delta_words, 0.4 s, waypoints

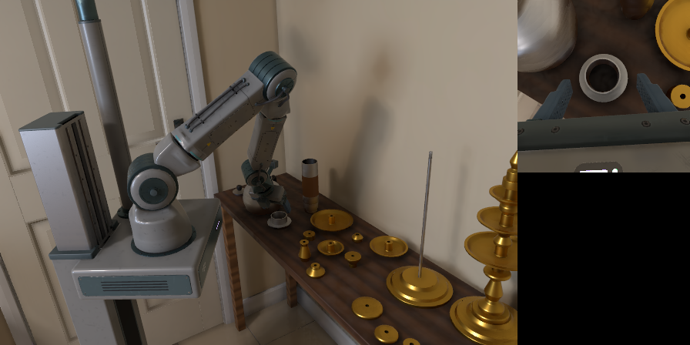R 4 692 1271, 26 83 49, 88 0 -47, 83. Base. Camera 776, -3 40 92, 100 8 0

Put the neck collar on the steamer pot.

R right 7 down 53 away 20 tipaway 1 B500500500
